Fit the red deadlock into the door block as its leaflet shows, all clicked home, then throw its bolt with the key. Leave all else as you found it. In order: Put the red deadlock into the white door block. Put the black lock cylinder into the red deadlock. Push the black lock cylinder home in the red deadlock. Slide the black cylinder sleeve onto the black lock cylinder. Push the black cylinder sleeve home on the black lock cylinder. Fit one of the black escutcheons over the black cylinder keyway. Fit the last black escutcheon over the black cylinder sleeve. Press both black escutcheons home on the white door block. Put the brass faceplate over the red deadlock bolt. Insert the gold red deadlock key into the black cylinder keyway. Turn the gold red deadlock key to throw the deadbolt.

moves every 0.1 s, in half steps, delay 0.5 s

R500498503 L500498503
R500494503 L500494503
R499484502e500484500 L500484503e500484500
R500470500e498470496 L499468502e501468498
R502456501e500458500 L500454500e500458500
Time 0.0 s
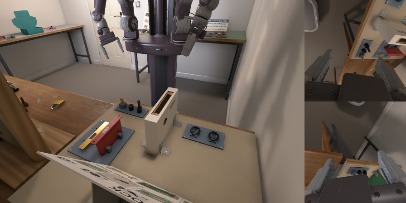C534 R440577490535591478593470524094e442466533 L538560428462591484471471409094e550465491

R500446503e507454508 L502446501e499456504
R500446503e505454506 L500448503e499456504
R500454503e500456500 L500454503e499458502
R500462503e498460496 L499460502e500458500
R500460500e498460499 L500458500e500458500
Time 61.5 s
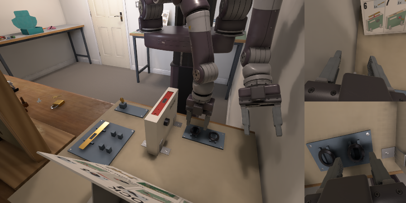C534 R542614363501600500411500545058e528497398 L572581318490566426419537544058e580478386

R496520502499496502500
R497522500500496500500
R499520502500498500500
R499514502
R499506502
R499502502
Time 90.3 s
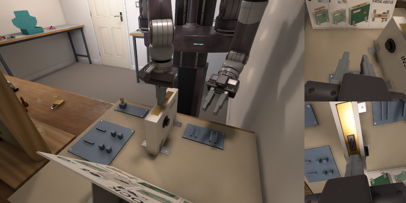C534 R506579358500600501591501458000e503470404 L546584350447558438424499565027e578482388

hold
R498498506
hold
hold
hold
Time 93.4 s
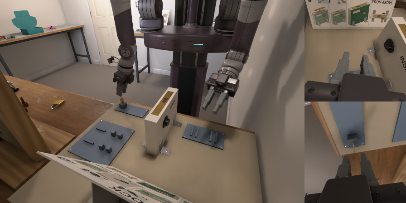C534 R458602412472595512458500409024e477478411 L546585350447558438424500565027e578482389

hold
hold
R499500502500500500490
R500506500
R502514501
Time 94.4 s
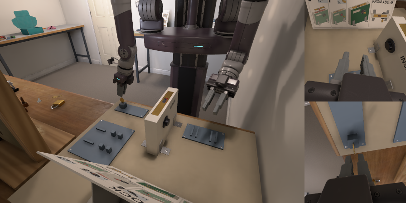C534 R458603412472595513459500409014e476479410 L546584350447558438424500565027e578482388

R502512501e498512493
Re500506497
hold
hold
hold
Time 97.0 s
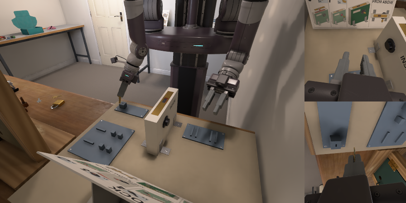C534 R460598400456586473504472404002e485480417 L546584350447558438424500565027e578482388

R534486446456464468500
R534484446458464467500
R534482450457460464500
R535480456457456464500
R535480462458452462500e420578467
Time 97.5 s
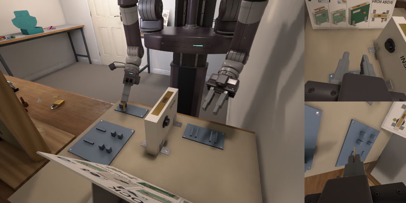C534 R468596383484571431525435428002e475487423 L546584350447558438424500565027e578482388

R532480466462448465500e425580453 Le498500499
R528482476464446469500
R523482485469450475500
R516486495477462484500
R508492499487476491500
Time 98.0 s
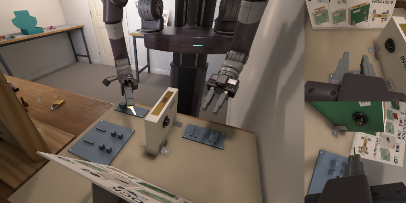C534 R478591369532537413518407468002e459503421 L546584350447558438424500565027e578482388

R504496501494488495500
hold
hold
hold
hold
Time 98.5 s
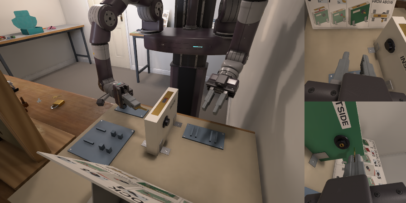C534 R485587364571503430501400498002e452519416 L546584350447558438424500565027e578482388

hold
R501498498
hold
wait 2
R502502501 L502504501
R502516501e500518500 L502516501e500520503
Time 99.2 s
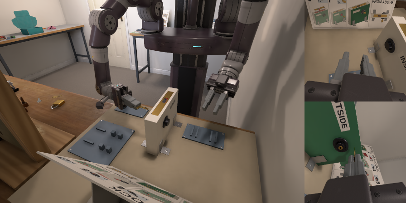C534 R485587364574500432500400499002e452520415 L546584350447558438424500565027e578482388

R502532501e500534500 L502532501e502534504
R500540503e500542500 L502540501e500542503
R499534502e500536500 L500534503e500538500
R502522501 L500522503e500524497
R502506501 Le500510497
hold
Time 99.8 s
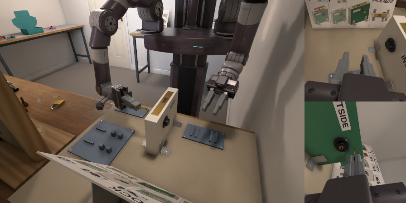C534 R485590363574501432500400499002e452524415 L546587350447558438424500565027e578486388

L502498501
hold
hold
R503500500
R506500499
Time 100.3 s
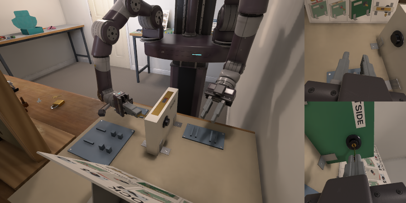C534 R485596363573500432500400499002e452529415 L546594350447558438424500565027e578491388

R508500499
R511500498
R514500498
R512498497499498502500
R508498499
R507498498
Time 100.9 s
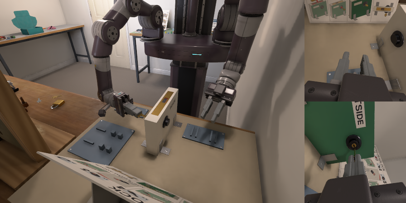C534 R486596363573500432500400499002e453529415 L546594350447558438424500565027e578491388

hold
R508498499500500500500
hold
hold
R506498499
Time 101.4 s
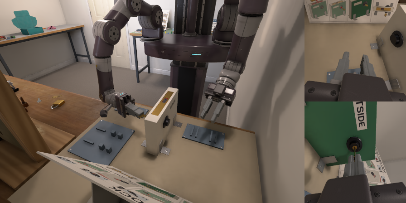C534 R487596362574501433501400500002e454529414 L546594350447558438424500565027e578491388

R503498500
R499498502
R498498503
R496498505
R496498505
R498498503
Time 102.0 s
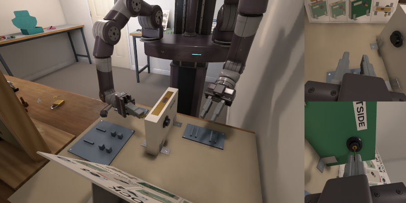C534 R487596362574501433501400500002e454529414 L546594350447558438424500565027e578491388

R499498502
hold
hold
hold
R503498502
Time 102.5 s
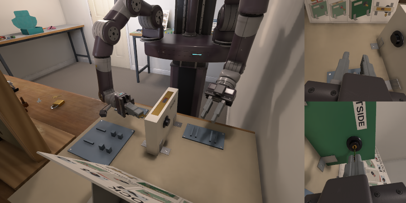C534 R487596363574501433501400500002e453529414 L546594350447558438424500565027e578491388

R506498499
R507498498
R508498499
R508498499
hold
R506498499
hold
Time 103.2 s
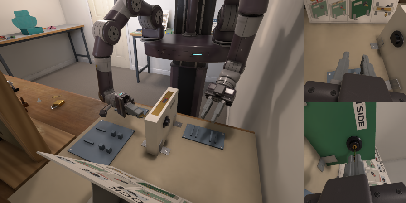C534 R487596362574501433501400500002e454529414 L546594350447558438424500565027e578491388

hold
hold
R503498500
R508498499
R515498496
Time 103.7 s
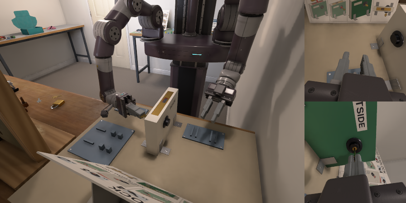C534 R489596362574501433501400500002e455529413 L546594350447558438424500565027e578491388

R520500493
R523500492
R523498492
R518498493
R514498495
hold
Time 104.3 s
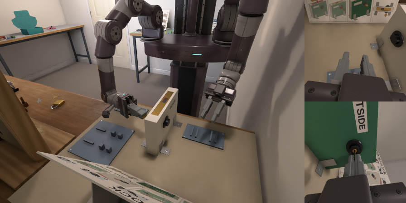C534 R491596361574500433500400500002e457529412 L546594350447558438424500565027e578491388

hold
hold
R511498495
R508498499504500498500
R506498499523500489500
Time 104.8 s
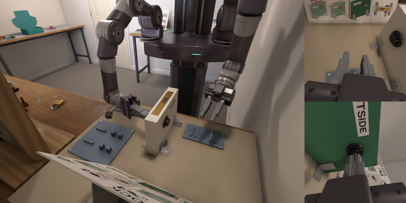C534 R493596360574500432500400500002e458529411 L546594350447558438424500565027e578491388

R503498500546500477500
R503498500572500466500
R503498500591500457500
R504500498599500453500
R504500498600500451500
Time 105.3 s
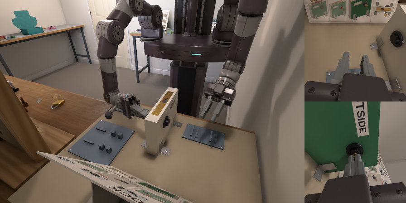C534 R493596360574503432497400493002e458528411 L546594350447558438424500565027e578491388

R503500500600500451500
R503500500600500451500
R503500500601502453500
R503500500600502454500
R504500501599502453500
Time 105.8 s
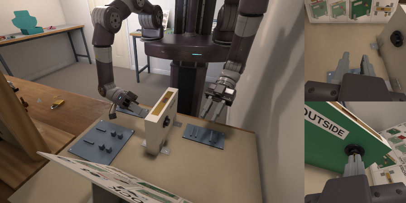C534 R493596360579525444466443425002e457516408 L546594350447558438424500565027e578491388

R504500501600502451500
R504500501601502453500
R504500501600502454500
R504500501593502457500
R504500501583502461500
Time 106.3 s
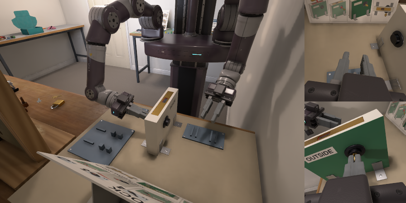C534 R493596360592527471461541417002e456519404 L546594350447558438424500565027e578491388

R504500501560502472500
R504498501537502483500
R504498501519500491500
R504498501507500498500
L502498501
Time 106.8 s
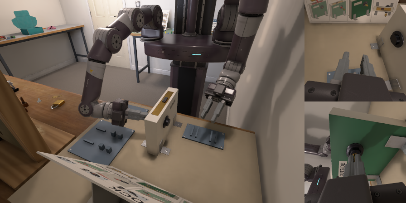C534 R493596359599506486492598483002e457538403 L546594350447558438424500565027e578491388

hold
R503498502500502500538
hold
R500498503
hold
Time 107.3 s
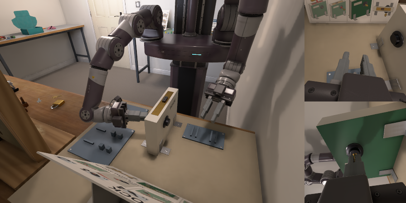C534 R493596359599500487500600500002e457542403 L546594350447558438424500565027e578491388

R498500503499500502500
R500500503488500506500
R502498501471500513500
R503496500447500526500
R504498501423500538500
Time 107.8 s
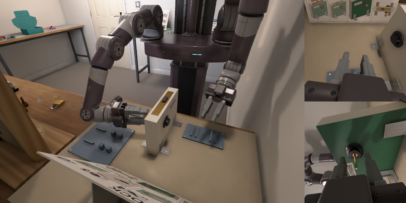C534 R493596359599500486500600500040e457542403 L546594350447558438424500565027e578491388

R502498501407498546500
R502498501399498550500
R499498502396498551500
R499496502395498549500
R500496503395498549500
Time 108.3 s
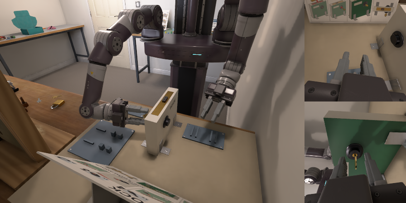C534 R493597359598512483482592464040e457533402 L546594350447558438424500565027e578491388

R500498503396500551500
R500500503396500551500
R500498503395500549500
R502498501393498551500
R500498500396500551500
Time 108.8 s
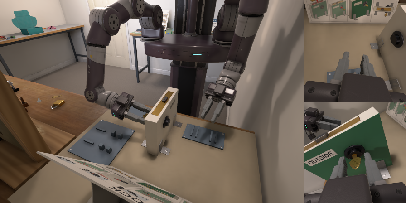C534 R493596359588529462458509410040e457516405 L546594350447558438424500565027e578491388

R499500502401500547500
R500500503411500541500
R500498503433500531500
R500498503459502519500
R502498501480502510500
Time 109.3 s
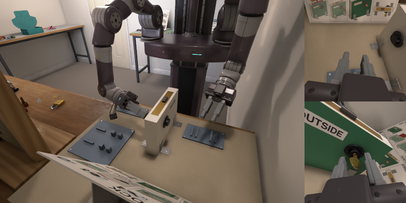C534 R493596359576517437476417449040e458520410 L546594350447558438424500565027e578491388

hold
hold
hold
R500498503500500500460
hold
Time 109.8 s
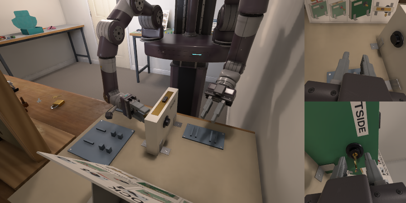C534 R493597360573501432500400499040e458529411 L546594350447558438424500565027e578491388

hold
hold
hold
hold
R502498501507498498500
R502498501516500492500
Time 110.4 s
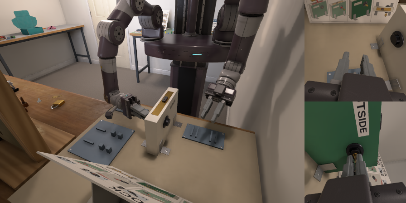C534 R493596360573501432500400499002e458529411 L546594350447558438424500565027e578491388

R502498501535500483500
R500498500557498472500
R500498500576500464500
R500498500588500458500
R502498501595500455500
R502498501596500453500
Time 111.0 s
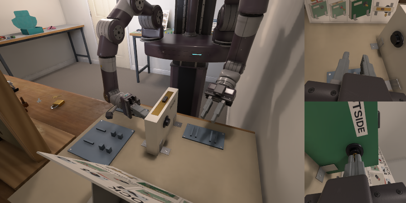C534 R493596360574505433494401486002e458527411 L546594350447558438424500565027e578491388

R502498501596502453500
R500498500596502453500
R501498498596502453500
R501498498596502453500
R501498498596502453500
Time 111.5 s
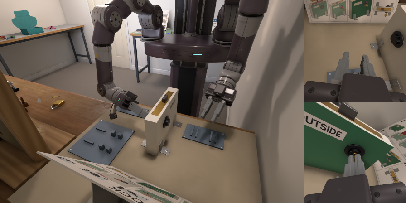C534 R493596360580526447464450421002e457515408 L546594350447558438424500565027e578491388

R502498501596502453500
R502498501596502453500
R502498501597502455500
R502498501593502457500
R502498501585502461500
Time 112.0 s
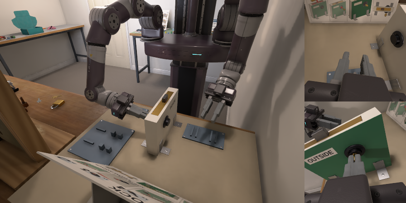C534 R493596360592527473463546419002e457520403 L546594350447558438424500565027e578491388

R502498501564502470500
R502498501537502483500
R502498501518502493500
hold
hold
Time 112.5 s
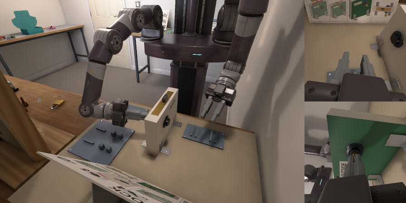C534 R493596360599505487494599487002e457539403 L546594350447558438424500565027e578491388

R500498500500502500540
R499498502500502500540
R499498502500502500537
R498500503500500500500
R494498505
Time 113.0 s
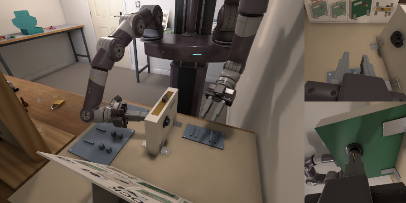C534 R493596360599499487502600505002e458543403 L546594350447558438424500565027e578491388

R489496509
R478494514499502502500
R467492518496502505500
R464492518492506514500
R465494517486512522500
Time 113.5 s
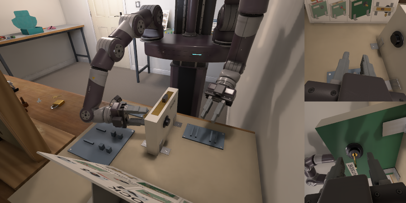C534 R492596360599499486502600506050e457543404 L546594350447558438424500565027e578491388

R471494516480518537500
R477494518475524548500
R480490520474526553500
R480486520476528557500
R478484524478528558500
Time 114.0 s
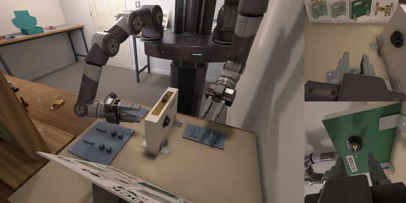C534 R484595364598507481493600500050e451535406 L546594350447558438424500565027e578491388

R477480525479526556500
R476478527481526553500
R474476526484526553500
R474474526484524553500
R473472527485524551500e536444531
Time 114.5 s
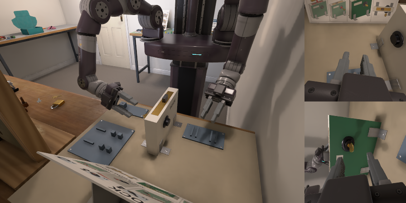C534 R478593369577543452446583486050e448503414 L546594350447558438424500565027e578491388

R471470526485524551500e538452530
R468470526485524551500e540464524
R471472526486520549500e540476519
R475472521487518545500
R481478516488514533500
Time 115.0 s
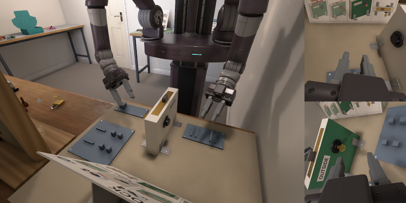C534 R471587376536561429411545493050e456483424 L546594350447558438424500565027e578491388

R489486509492508521500
R493492502496504512500
hold
hold
hold
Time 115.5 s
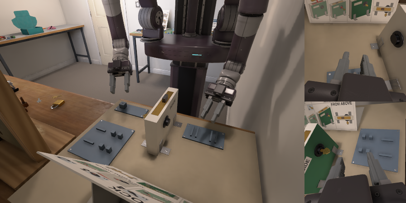C534 R464580382497559419400506507050e465477430 L546594350447558438424500565027e578491388

hold
hold
hold
hold
hold
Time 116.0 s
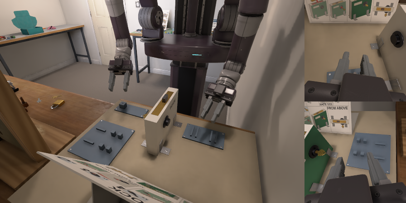C534 R463579382493558419400501509050e466477429 L546594350447558438424500565027e578491388

hold
hold
hold
hold
hold
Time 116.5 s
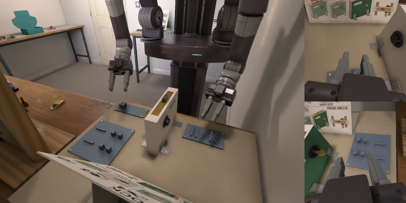C534 R463579382493558419400501509050e466477429 L546594350447558438424500565027e578491388

done
